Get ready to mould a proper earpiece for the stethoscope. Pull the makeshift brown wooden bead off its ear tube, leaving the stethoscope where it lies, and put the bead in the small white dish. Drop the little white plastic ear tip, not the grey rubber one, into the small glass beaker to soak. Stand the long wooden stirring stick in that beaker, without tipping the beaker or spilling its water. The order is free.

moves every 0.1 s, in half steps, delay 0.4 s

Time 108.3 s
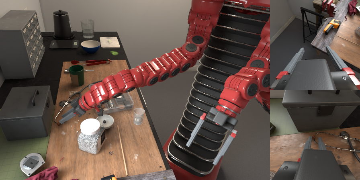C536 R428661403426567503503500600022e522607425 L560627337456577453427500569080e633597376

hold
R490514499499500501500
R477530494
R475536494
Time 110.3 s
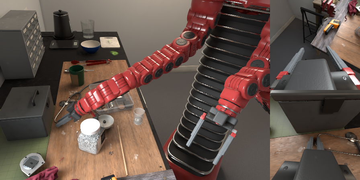C536 R423667402425567502503500600012e515607425 L560626337456577453427500569080e633597376

R504496504500500500497
R504496504500500500497
R504496504500500500497
R504496501500500500497
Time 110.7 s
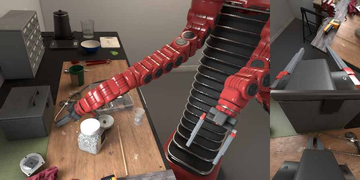C536 R423667402426567502503500600012e515606425 L560627337456577453427500569080e633597376

R503496503500500500497
R508488503500500500497
R518468504500498500497
R530450502500496500497e542486492
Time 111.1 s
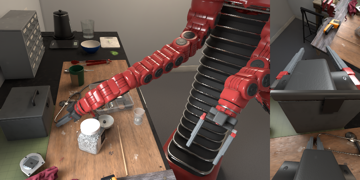C536 R423667402426567503503500600012e515606425 L560626337456577453427500569080e633597376

R542448506500490500497e551500509
R554466509501480499497e553522537 L503496503
R558476510503472497497e542546574
R554482506503468497497e519552596
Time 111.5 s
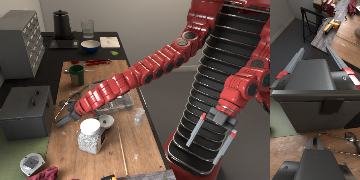C536 R424666402426567502503500600012e517606424 L560627337456577453427500569080e633597376

R552488505503470497497e502544599 L501498501
R552496502503470497497
R561498502501466496497 L501498501
R574498503503460494497
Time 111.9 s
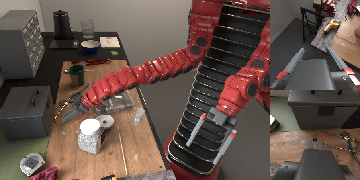C536 R431660403427568496495500600012e526608431 L560626337456577453427500569080e633597376

R583498508503456492497e484524609 Le496500501
R586502508504454490497e491530593 Le496500501
R583496508501454490497 L501498501
R582496506500454492497
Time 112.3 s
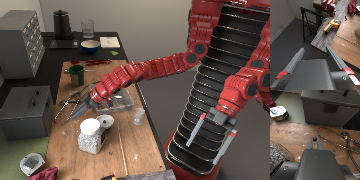C536 R441657403430569483474498597012e526615449 L560627337456577453427500569080e633597376

R582494506501456493497
R582496506503456492497 L504498501
R583494508503454492497
R578496508503456492497 L503498500
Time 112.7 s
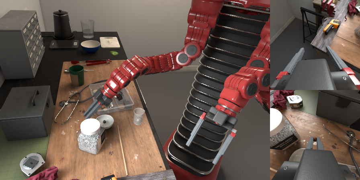C536 R456657404439572467450497587012e524619467 L560626338456577453427500569080e633597376

R557496506501468493497
R528498503501484496497
R508498500500496497497
R503498500499500499497
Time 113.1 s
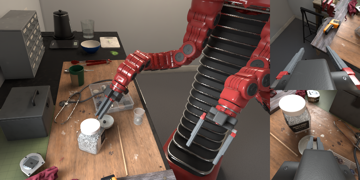C536 R470656404452575454429498571012e525619478 L560627338456577453427500569080e633597376

R501498501499500499497
R503498503499500499504
R500500500500500500500
R492520491
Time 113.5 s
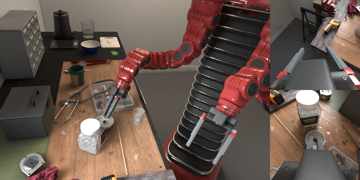C536 R477656405461576449420499560012e525619482 L560626338456577453427500569080e633597376

R485540482
R485550482
R490540487501500501500
R496524496
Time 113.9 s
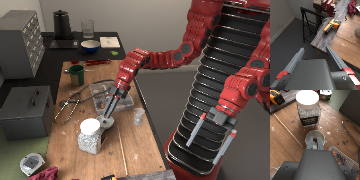C536 R477656405462576448420501560012e525620482 L560626338456577453427500569080e633597376

R499508499501500501510
R501498499500500503508
hold
hold
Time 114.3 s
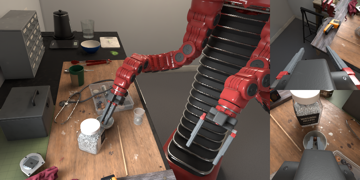C536 R474664402462577448420501560012e525624479 L560627337456577453427500569080e633597376

hold
hold
hold
hold
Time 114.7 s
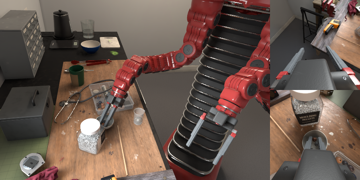C536 R474665402462577449420500560021e526624478 L560626338456577453427500569080e633597376

hold
hold
R508468503500498500500
R518442499500494500500
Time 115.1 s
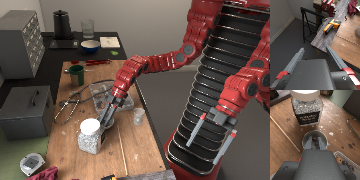C536 R474665401461577449420500560020e526624478 L560627337456577453427500569080e633597376

R530440482500482500500
R537466461503470497503
R543488441503460497500
R544496434503456497500
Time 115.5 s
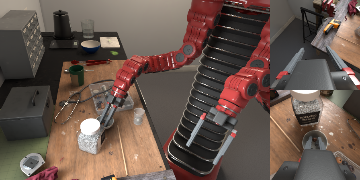C536 R474665402461577449420500560020e526624478 L560627337456577453427500569080e633597376

R547498434503456500500
R549498435503456500500
R550496434503458500500
R544496434503458500500
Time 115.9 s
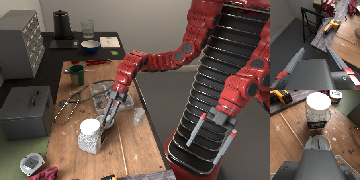C536 R480657396470577444412500547023e523620475 L560626338456577453427500569080e633597376

R546496432503458500503
R546500435503458500500
R547498434503458500500
R544496437503460500500
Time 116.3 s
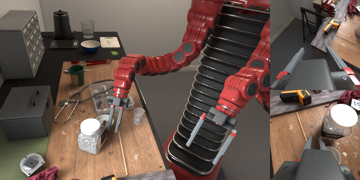C536 R488657384486578439402500521023e522620465 L560626338456577453427500569080e633597376

R533496456503472500500
hold
hold
hold
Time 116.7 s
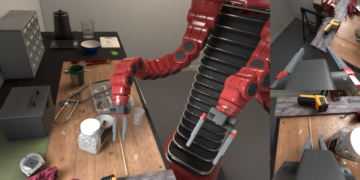C536 R495657372503579439400500495026e520618452 L560627337456577453427500569080e633597376

hold
hold
hold
R503516492499498501500
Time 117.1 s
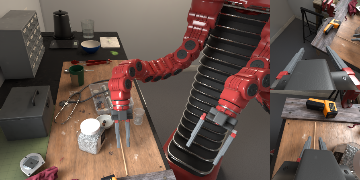C536 R499657366511580441402501483026e520616445 L560627337456577453427500569080e633597376

R506536483
R507548476
R507542479
R506532483
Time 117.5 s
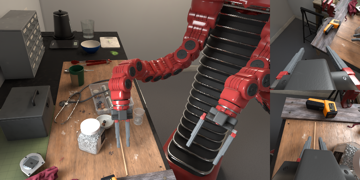C536 R499657366511580441401500483026e520616445 L560627337456577453427500569080e633597376

R504522490499500501500
R503512494
hold
hold
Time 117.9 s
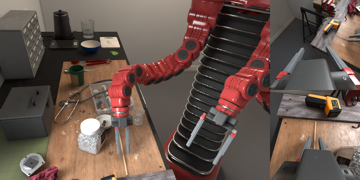C536 R500663363511580441402500482026e522618442 L560627337456577453427500569080e633597376

R501500501500500500474
hold
hold
hold
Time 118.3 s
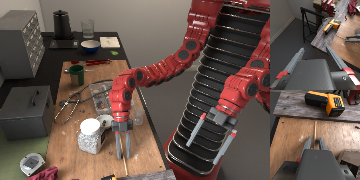C536 R500668361511580441402500481026e523620440 L560626338456577453427500569080e633597376

hold
hold
hold
hold
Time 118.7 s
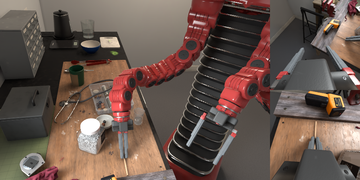C536 R501668361511580441402500481005e523620440 L560626337456577453427500569080e633597376

R503456503494502500500
R507414504489504500500
R508384509476506498500
R511386514466506497500
